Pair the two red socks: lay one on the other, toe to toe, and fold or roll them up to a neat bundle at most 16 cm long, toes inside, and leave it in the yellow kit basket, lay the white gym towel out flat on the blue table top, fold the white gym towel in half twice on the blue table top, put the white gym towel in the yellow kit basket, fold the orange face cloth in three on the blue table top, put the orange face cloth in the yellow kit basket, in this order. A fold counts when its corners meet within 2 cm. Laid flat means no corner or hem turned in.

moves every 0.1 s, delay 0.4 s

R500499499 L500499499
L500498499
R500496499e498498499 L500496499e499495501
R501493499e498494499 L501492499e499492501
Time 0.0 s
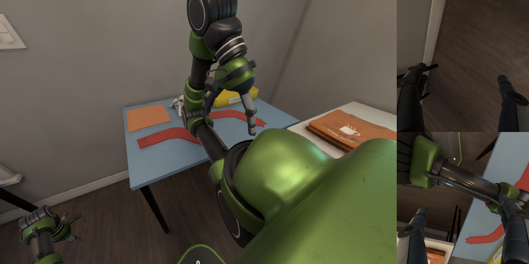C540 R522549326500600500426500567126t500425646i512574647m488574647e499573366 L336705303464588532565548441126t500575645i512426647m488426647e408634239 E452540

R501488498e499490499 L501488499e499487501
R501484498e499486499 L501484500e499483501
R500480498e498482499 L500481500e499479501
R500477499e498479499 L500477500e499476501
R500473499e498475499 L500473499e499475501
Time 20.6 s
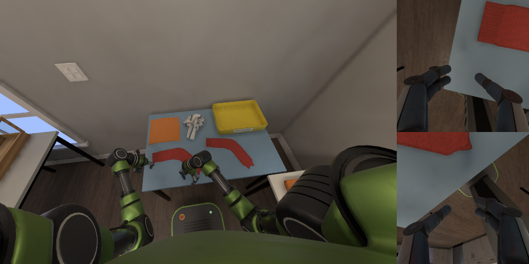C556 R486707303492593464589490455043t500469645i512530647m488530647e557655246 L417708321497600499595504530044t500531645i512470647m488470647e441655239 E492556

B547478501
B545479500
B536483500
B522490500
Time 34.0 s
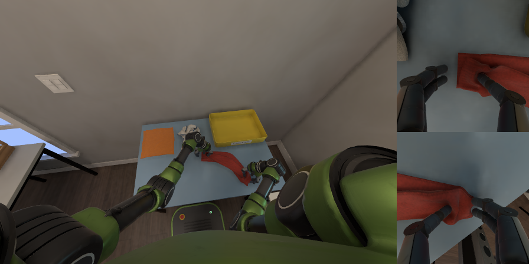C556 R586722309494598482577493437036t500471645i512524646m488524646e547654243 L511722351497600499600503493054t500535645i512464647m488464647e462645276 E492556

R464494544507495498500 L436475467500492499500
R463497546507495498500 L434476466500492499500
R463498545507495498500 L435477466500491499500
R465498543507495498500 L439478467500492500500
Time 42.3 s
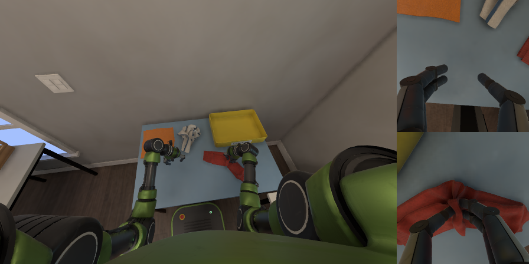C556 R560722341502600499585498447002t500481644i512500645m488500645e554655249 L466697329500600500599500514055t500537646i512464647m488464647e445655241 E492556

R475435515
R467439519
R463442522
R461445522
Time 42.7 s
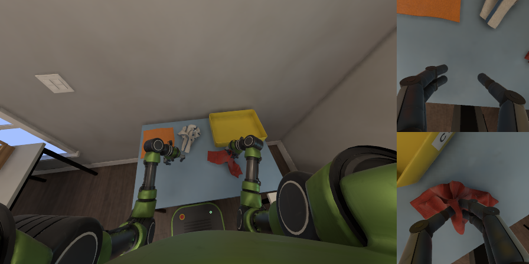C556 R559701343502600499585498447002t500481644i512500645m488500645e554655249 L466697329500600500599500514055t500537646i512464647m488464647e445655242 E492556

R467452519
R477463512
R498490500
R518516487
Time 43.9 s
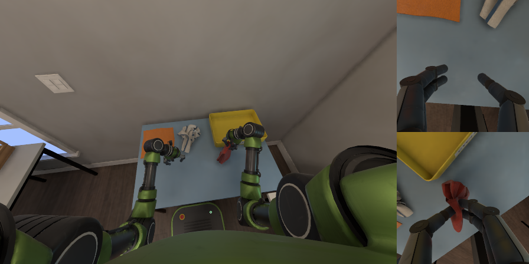C556 R555685345502600499585498447002t500481644i512500645m488500645e555655255 L466697329500600500599500514055t500537646i512464647m488464647e445655241 E492556

R536536476
R536536477
R535536477
R535535478
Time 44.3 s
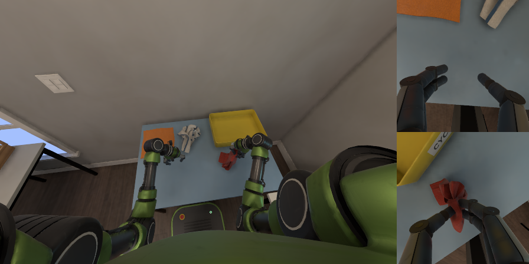C556 R568697337502600499585498447002t500481644i512500645m488500645e553655248 L466697329500600500599500514055t500537646i512464647m488464647e445655241 E492556

R531533479499500498500
R527531482498500497500
R520528486497500494500
R514525491496500493500
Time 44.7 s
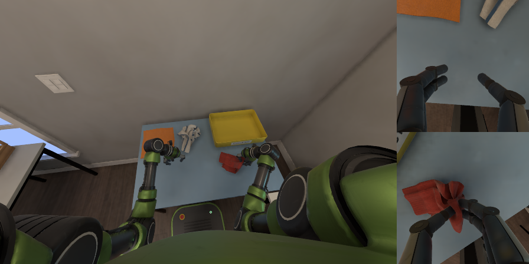C556 R579708330501600499585498447002t500481644i512500645m488500645e551655246 L466697329500600500599500514055t500537646i512464647m488464647e445655241 E492556

R508516494497499494500
hold
hold
R500500499500500499500
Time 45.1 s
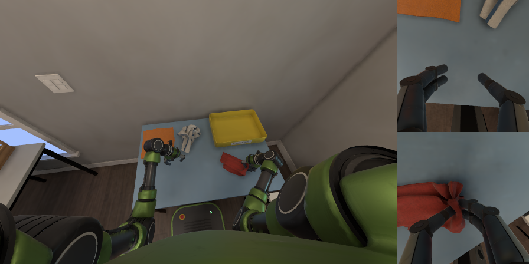C556 R588719324505600497585494447002t500481644i512500645m488500645e550655246 L466697329500600500599500514055t500537646i512464647m488464647e445655242 E492556

hold
hold
R502499498
R504499497t500507498i500497498m500498498
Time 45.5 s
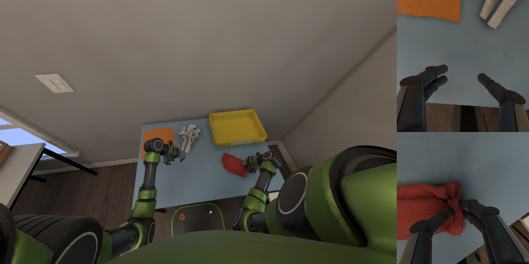C556 R589722323509599494585489448002t500481644i512500645m488500645e551655247 L466697329500600500599500514055t500537646i512464647m488464647e445655242 E492556

R505498496t500498500i500513501m500513501
R506498496t500490501i500525501m500525501
R506498495t500488502
R506498495t500488502i500522501m500521501
R505498495t500491501i500512500
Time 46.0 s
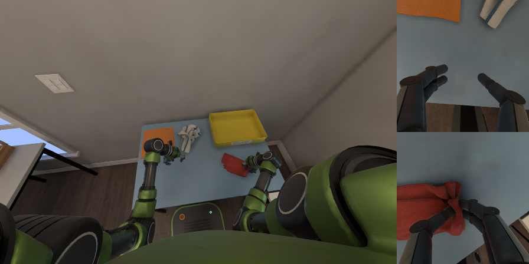C556 R590722323510599494585489448002t500481644i512500645m488500645e551655247 L466697329500600500599500514055t500537646i512464647m488464647e445655241 E492556

R505498496t500494500
R506498496t500496500
R506498496m500501500
R504498497
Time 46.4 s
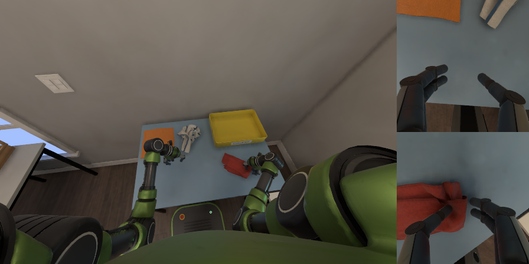C556 R592722322510599495585489448039t500470646i512526647m488526647e550655247 L466697329500600500599500514055t500537646i512464647m488464647e445655242 E492556

Rt500501500
Rt500502500
Rt500503500
Rt500504500
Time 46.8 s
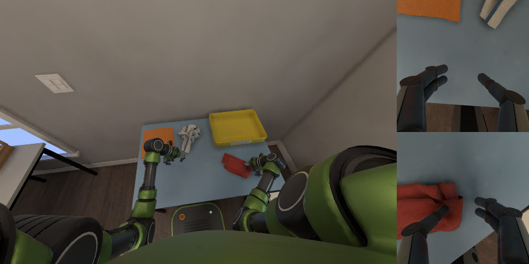C556 R594721321510599494585489448048t500465646i512530646m488530647e550655247 L466697329500600500599500514055t500537646i512464647m488464647e445655241 E492556

hold
Rt500503499
hold
Rt500502499 L507501500501501500500t500491500i500509500m500509500
L520503503503504501500t500488500i500512500m500512500
L538506506505507501500t500489500i500512500m500512500
Rt500499501 L555508509507511501500t500496499i500504499m500504499
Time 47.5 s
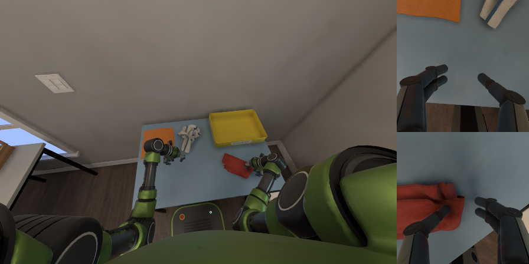C556 R594721320510599494585489448044t500469645i512530646m488530647e550655247 L466697329500600500599500514055t500537646i512464647m488464647e445655241 E492556

L567510512508513501500t500497500i500503500m500503500
L574512513509515501500t500496499i500503499m500503499
L576512513509515501500t500491498i500507499m500507499
L577512513509516501500t500498500i500502500m500502500
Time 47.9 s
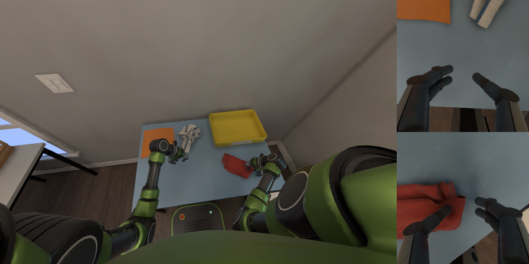C556 R595721320510599494585489448043t500470645i512530646m488530647e551655247 L474698331499600504600501508034t500526646i512475647m488475647e446655242 E492556

L577512513509515501500t500502501i500499501m500500501
L578512513510516500500i500497501m500498501
L578512514510516500500
L577512514510516500500
